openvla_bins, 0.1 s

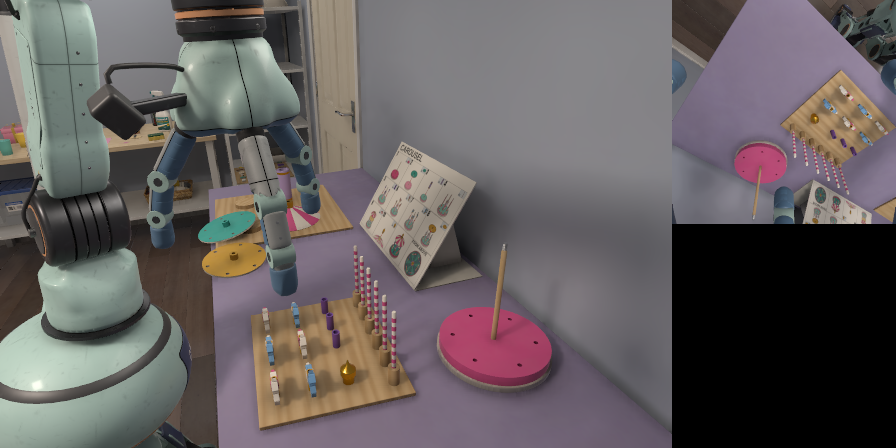R -69 7 360, 5 90 42, -43 -36 83, 140, tips 0 -78 147, 68 39 147, -68 39 147. Base. Camera 616, -5 -90 -42

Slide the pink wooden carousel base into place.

139 128 139 130 141 132 218 128 129 128 126 127 128 130 127 128 128 128 128
